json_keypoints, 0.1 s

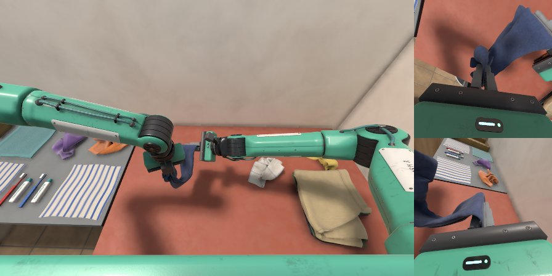R 559 79 1039, 28 89 -36, 87 -7 49, 4. L 426 125 1073, 10 3 -100, 32 -95 1, 7. Base. Head 0 48. Camera 135 0 1570, 67 0 -75, 0 -100 0
{"right": {"points": [525.7, -27.6, 1082.7, 548.7, 80.0, 1033.2, 569.7, 78.3, 1045.0]}, "left": {"points": [414.4, 122.4, 1192.8, 430.2, 112.7, 1073.5, 421.6, 138.1, 1073.3]}, "base": [0.0, 0.0, 0.000], "head": [-0.001, 0.839]}

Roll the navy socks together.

{"right": {"points": [535.5, -38.0, 1092.1, 556.7, 70.5, 1044.5, 573.5, 70.2, 1055.3]}, "left": {"points": [414.5, 122.2, 1193.2, 429.8, 113.6, 1073.9, 421.9, 136.9, 1073.7]}, "base": [0.0, 0.1, 0.001], "head": [-0.003, 0.839]}
